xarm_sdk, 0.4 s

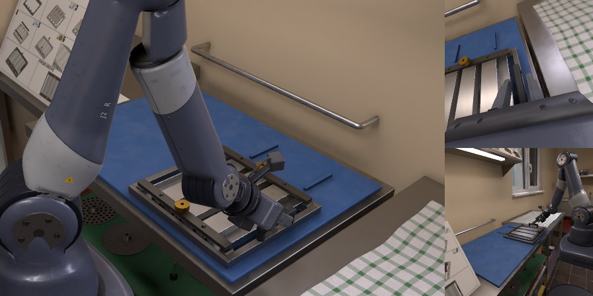R 451 -110 68, 77 1 -64, 1 -100 0, 32. Base. Camera -200 -623 694, 60 61 -51, 73 -68 5
arm.set_servo_cartesian([451.4, -110.1, 68.2, -179.9, -50.0, 0.2])
arm.set_gripper_position(245)
base.move(0.0, 0.0, 0.0)

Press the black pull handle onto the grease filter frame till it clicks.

arm.set_servo_cartesian([450.4, -109.3, 91.4, -179.9, -49.9, 0.2])
